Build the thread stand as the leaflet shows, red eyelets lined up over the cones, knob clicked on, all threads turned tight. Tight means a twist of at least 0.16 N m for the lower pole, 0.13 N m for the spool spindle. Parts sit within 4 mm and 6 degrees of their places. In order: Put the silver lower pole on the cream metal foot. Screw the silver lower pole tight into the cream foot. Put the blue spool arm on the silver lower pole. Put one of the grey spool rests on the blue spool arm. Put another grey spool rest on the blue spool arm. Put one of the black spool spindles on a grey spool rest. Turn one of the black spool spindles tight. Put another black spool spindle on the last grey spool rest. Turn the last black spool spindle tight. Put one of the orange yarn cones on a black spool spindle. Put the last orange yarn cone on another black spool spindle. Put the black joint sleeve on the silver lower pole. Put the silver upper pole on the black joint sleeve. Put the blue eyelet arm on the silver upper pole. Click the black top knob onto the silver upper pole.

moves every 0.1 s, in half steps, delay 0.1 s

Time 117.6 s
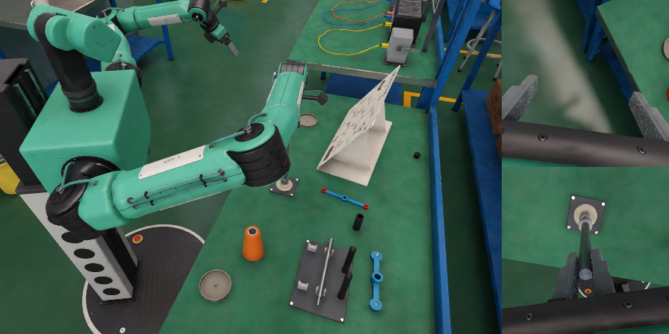C545 R526672451500600501483501401016e500605362 L473659578543585531558500419110e360631576

R497500497498610499500
R497500497498610499500e486470515
R497500497500610500500
R497500497498610501500
R497500497498582501500
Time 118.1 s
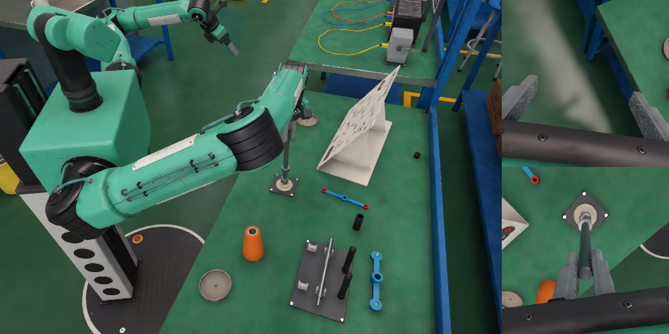C545 R526672451500600501407500463016e497598365 L473659578543585531558500419110e360631576

R497500497498538499500
hold
hold
R497498497500500500510
hold
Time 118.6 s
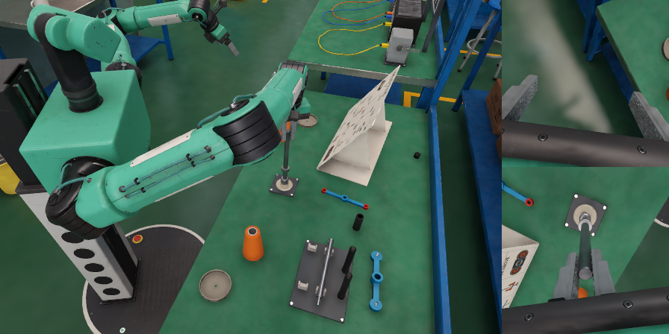C545 R526672451500600501402500480017e496596365 L473659578543585531558500419110e361631576

hold
R499498498
hold
R499498498500470500500
R499498498500426500500
R499498498500398500500
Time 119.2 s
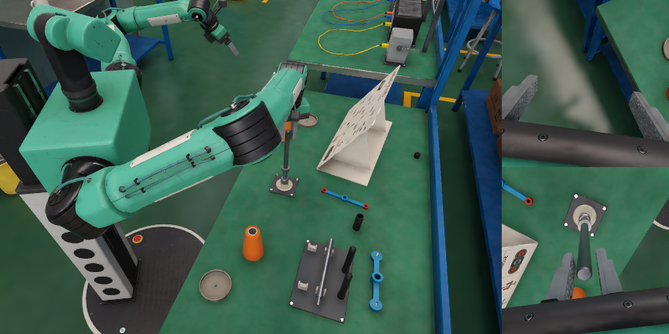C545 R526672451500600501407500464026e497598365 L473659578543585531558500419110e361631576

R499498498500390500500
R499498498502388501500
R498498499502388501500
R498498499500388500500
R499498498500388500500e508522500
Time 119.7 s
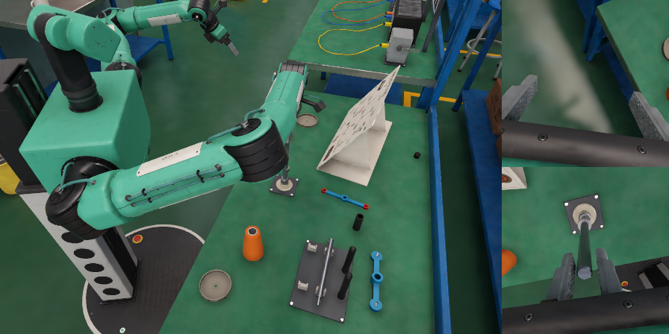C545 R526672451500600501482501402026e501607362 L473659578543585531558500419110e361631576

R499498498500388500500
R499498498502388501500
R499498498502388501500
R499498498500388500500
R498498499500388500500
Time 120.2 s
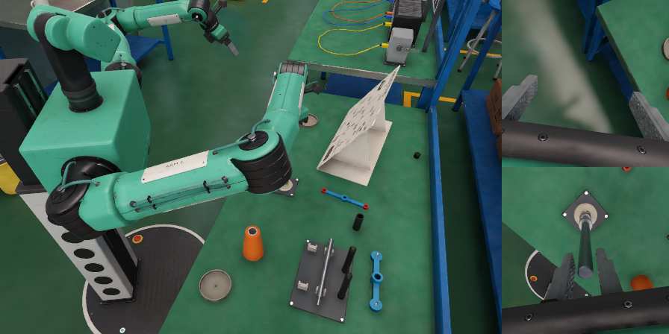C545 R526672451500600500576501436026e503613361 L473659578543585531558500419110e360631576

R496498499502388501500
R499500498502388501500
R499498498500390500500e503514503
R499498498500390500500
R498498499502388501500
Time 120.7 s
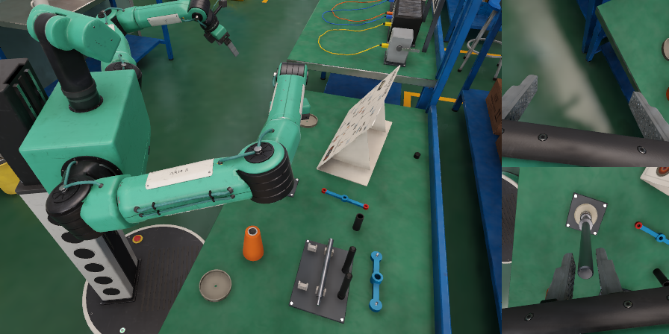C545 R526672451500600500594500533026e504618361 L474659578543585531558500419110e360631576

R499498498502388501500
R499498498500388500500
R496498499500388500500
R496498499500388500500
R499498498500388500500
